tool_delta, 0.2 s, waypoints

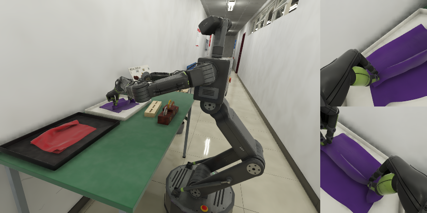R -223 407 1317, -13 98 -12, -97 -10 23, 0, tips 16 38 124, 16 52 126, 6 45 63, -10 43 56, -22 42 51. L -305 407 1165, -1 99 17, 88 9 -47, 0, tips 15 -39 126, 16 -53 126, 6 -45 63, -10 -43 56, -22 -42 51. Base. Camera 1235, 2 33 94, 100 -6 0

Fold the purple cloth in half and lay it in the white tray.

R497504512503500500501t500513496i502487495m500500500r500500500l500500500 L499495513497500500500t501484495i502515495m500501500r500500500l500500500 B500500500
